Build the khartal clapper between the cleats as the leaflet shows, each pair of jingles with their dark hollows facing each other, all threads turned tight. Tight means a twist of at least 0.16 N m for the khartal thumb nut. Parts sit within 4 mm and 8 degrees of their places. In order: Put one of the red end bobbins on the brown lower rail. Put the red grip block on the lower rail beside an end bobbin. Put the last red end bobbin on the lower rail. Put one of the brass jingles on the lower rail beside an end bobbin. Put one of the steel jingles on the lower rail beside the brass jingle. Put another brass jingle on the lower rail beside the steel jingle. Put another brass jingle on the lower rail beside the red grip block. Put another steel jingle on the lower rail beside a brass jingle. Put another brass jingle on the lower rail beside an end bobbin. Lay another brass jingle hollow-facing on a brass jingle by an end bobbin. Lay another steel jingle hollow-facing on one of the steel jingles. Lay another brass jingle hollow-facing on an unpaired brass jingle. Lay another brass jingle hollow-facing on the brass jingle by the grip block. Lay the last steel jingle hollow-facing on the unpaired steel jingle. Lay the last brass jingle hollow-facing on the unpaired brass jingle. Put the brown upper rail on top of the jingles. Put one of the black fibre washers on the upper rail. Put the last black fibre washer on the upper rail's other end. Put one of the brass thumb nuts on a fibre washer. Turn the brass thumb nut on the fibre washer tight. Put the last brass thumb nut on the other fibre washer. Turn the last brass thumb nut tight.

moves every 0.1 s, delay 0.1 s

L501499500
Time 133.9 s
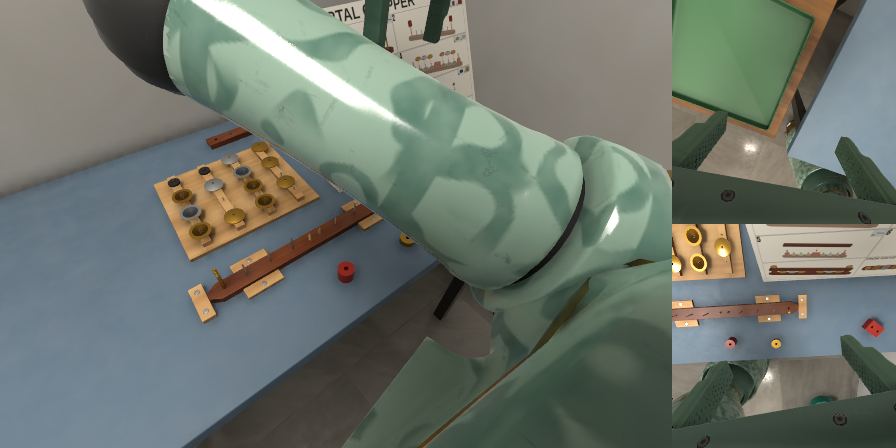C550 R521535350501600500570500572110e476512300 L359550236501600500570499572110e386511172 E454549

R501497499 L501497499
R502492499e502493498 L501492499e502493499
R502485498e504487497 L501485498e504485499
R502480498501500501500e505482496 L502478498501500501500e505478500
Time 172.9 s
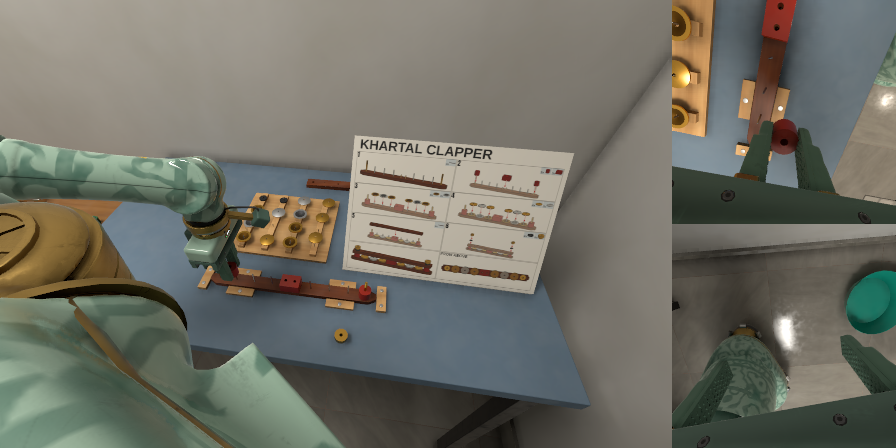C546 R588661142500600499502499400110e566609211 L443622338500600500485500401023e384540304 E543546

L475497518500500500500
L486497510
hold
hold
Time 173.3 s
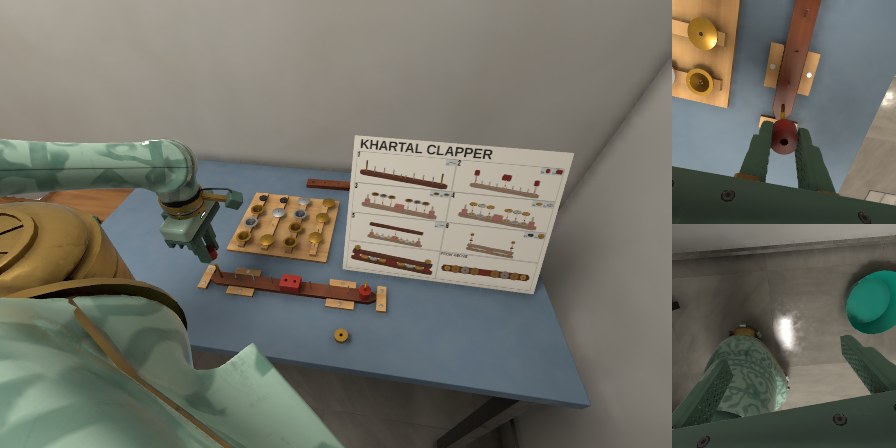C546 R588661141500600499502499400110e566609211 L434621344501600500485500401023e383539301 E543546

hold
hold
L500505500
L501510500
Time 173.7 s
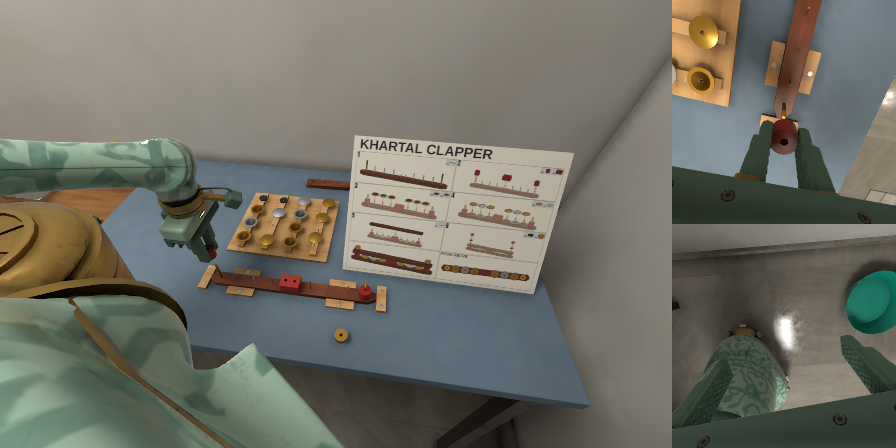C546 R588661141500600499502499400110e566609211 L434621344500600500485500401023e383539301 E543546

L502512500
L502511501
L500510500e502503504
L500509500e502505503
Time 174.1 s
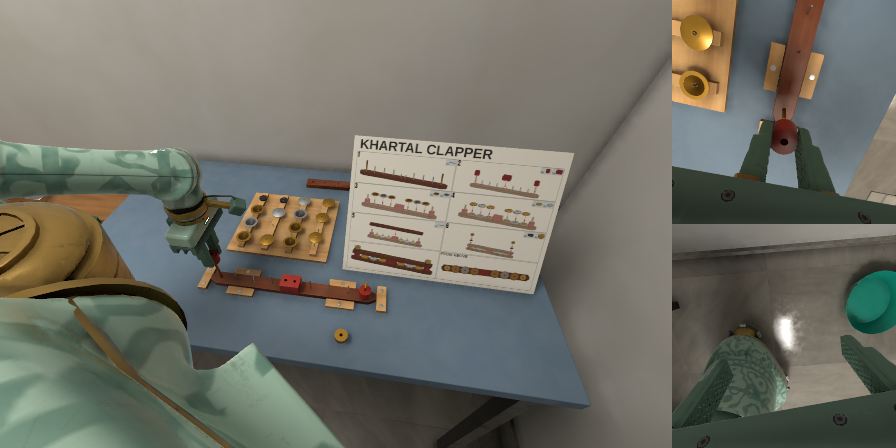C546 R588661141500600499502499400110e566609211 L435626344500600500485500401023e384540304 E543546

L500510500
L500512500
L500516500
L500521499
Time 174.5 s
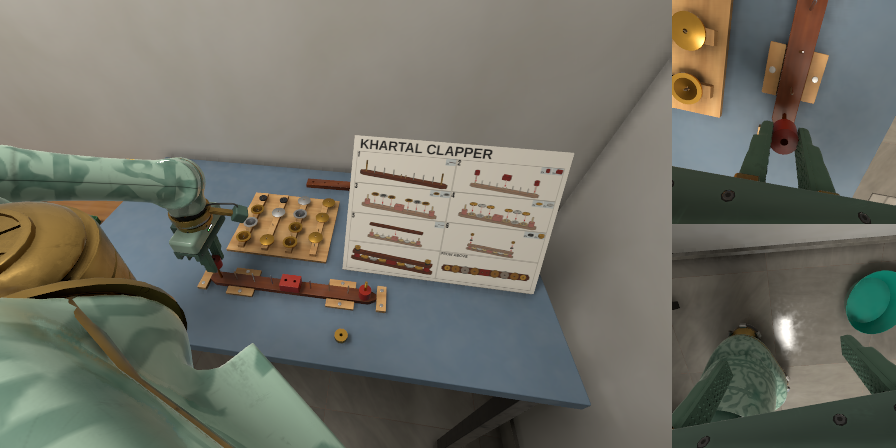C546 R588661141500600499502499400110e566609211 L435631345500600500486500401023e385541306 E543546

L500522500
L500519500
L500511500
hold
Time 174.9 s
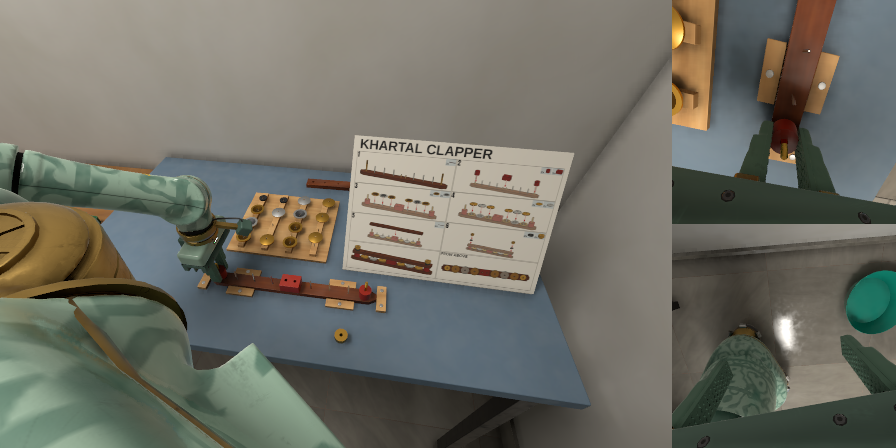C546 R588661141500600499502499400110e566609211 L435640344500600500486500401023e388541311 E543546

hold
hold
L499500500500500501525
hold
